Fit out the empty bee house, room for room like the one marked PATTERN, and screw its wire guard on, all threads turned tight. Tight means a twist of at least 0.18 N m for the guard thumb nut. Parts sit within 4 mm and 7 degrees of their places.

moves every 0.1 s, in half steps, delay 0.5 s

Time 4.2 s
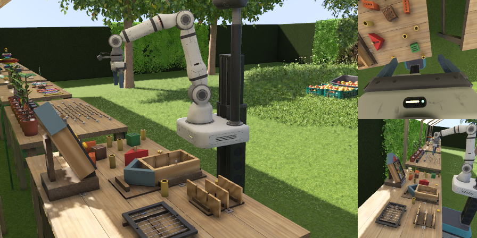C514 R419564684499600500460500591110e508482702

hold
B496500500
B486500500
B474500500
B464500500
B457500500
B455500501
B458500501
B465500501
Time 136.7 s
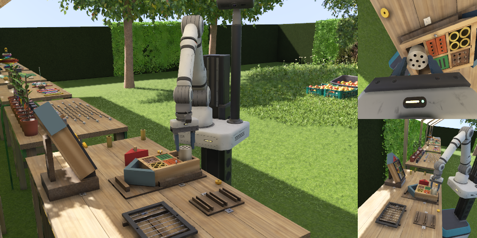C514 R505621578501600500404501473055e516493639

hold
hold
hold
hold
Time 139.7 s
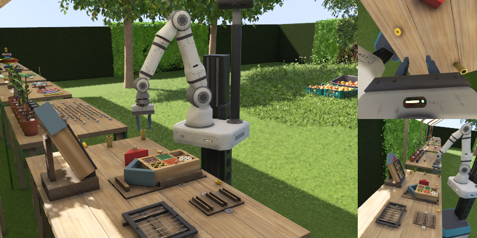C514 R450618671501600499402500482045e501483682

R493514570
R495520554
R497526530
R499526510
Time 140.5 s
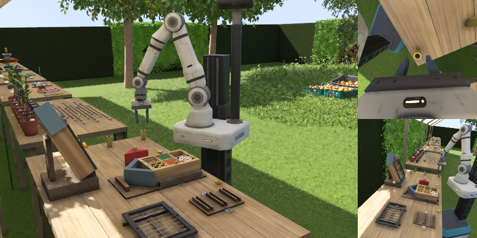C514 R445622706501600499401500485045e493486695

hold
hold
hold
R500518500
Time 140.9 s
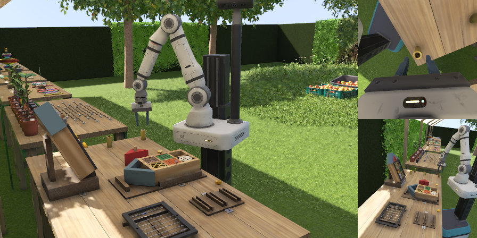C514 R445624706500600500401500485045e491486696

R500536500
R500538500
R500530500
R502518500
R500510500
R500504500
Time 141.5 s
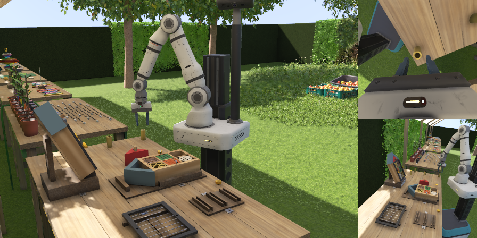C514 R445628706500600500401500485045e488488696

hold
hold
R500500500500500500460
R500500500500500500460
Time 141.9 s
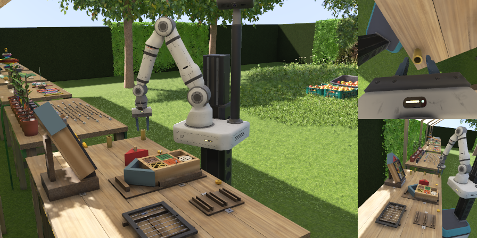C514 R445633706500600500401500485045e483490698

R500500500500500500460
R500500500500500500460
R500498500500500500467
hold
R500500500
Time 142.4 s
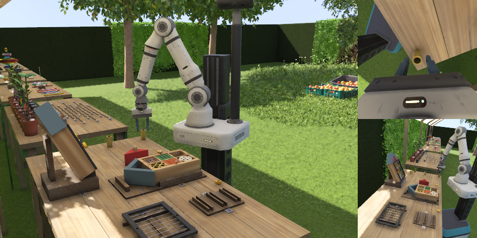C514 R445633706500600500401500485042e483490698

hold
hold
hold
R500480498
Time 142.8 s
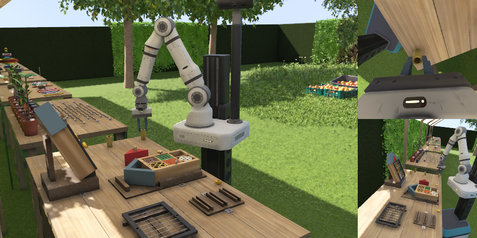C514 R445633706500600500401500485026e483490698

R501462492
R500446474
R501442452
R501442422500498500500
R506448398
R511458385500496500500
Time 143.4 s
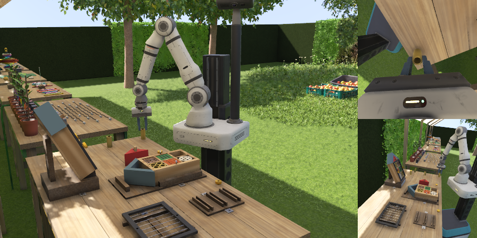C514 R445629706500600500401500485026e487488696

R517468379
R524476378498496500500
R530482376
R536486377498496498500
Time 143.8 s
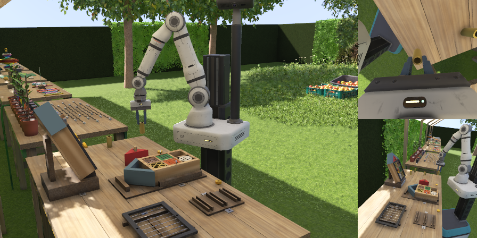C514 R446617690500600501401500484026e500483688

R542488379498496498500
R549490382496494500500
R555492385
R561492387498496500500
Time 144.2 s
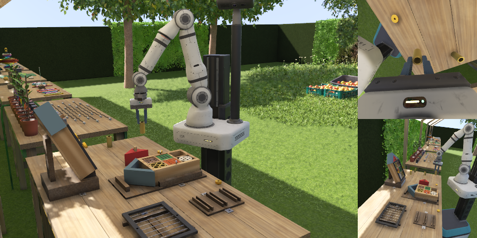C514 R451611664500600501402500481026e508482682

R567492390498496498500
R574492395498496498500
R580492401498496498500
R579492407
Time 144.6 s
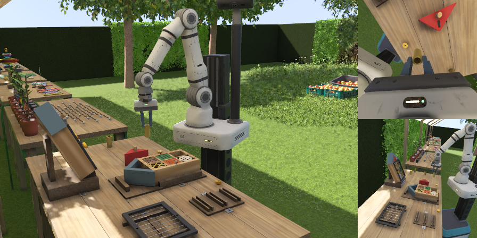C514 R461609639500600500402500478026e511482676

R576494417498498498500
R571496428498496500500
R564500440
R553508453
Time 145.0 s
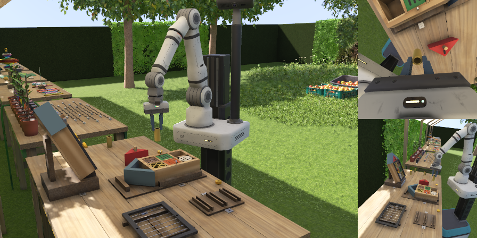C514 R477607617500600500403500475026e514482670

R539518466
R520526482
R507526495
R500516500
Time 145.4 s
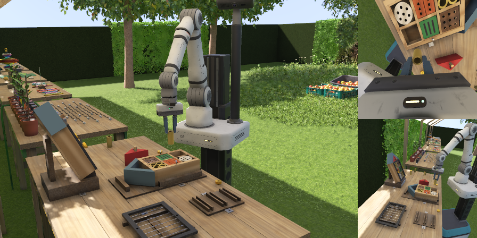C514 R492606602500600500404500473026e517483664

hold
hold
hold
hold
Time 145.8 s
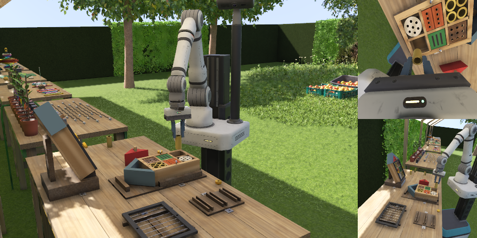C514 R498611597501600499404501473026e516485658

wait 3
R500506500
R500512500
R498520500
R500524500
R500518502
hold
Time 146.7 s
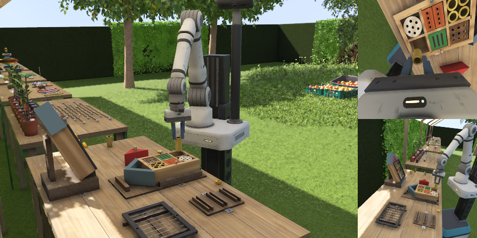C514 R498611597501600499404500473026e516485657

hold
hold
R502522502
R502542504
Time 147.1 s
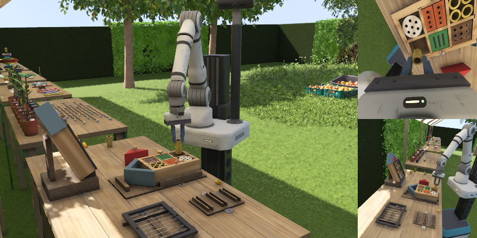C514 R498616597501600499404501473026e515486654

R502548504
R500540502
R500524502
R500510502500500500512
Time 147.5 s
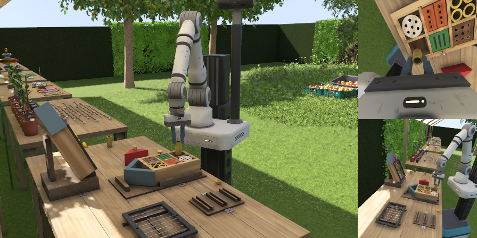C514 R497616597501600499404500473026e515487653

hold
hold
R500500500
hold
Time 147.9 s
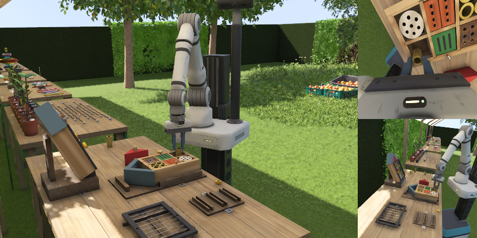C514 R498626598501600499404500473026e512490647

hold
hold
R491486507500500500507
R480476518
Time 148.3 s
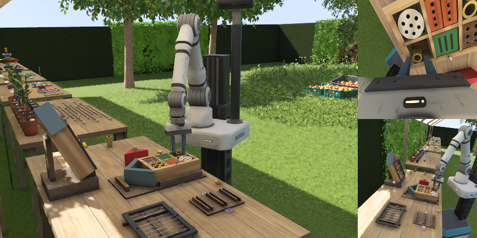C514 R498626598501600499404500473038e512490646

R461476534
R441486551
R422494565500502500500
R408496578500504500500
R402496583502504500500
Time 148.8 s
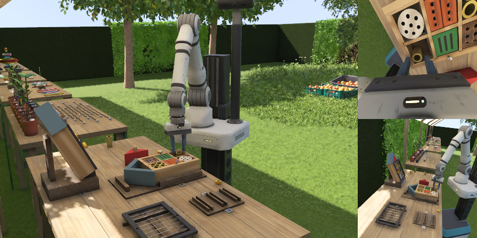C514 R496624599501600499404500473038e512488649

R400496585502504502500
R400498585502504502500
R402496585502506500500
R400496585
